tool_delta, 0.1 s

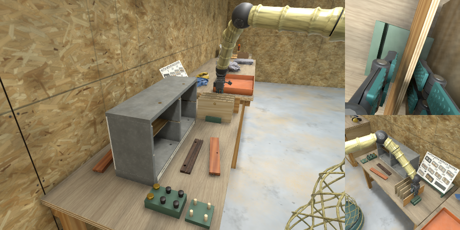R 355 521 1429, 0 100 0, -36 0 -93, 26. Base. Camera 632, -1 42 91, 100 1 0

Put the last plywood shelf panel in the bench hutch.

R500500500500500500474
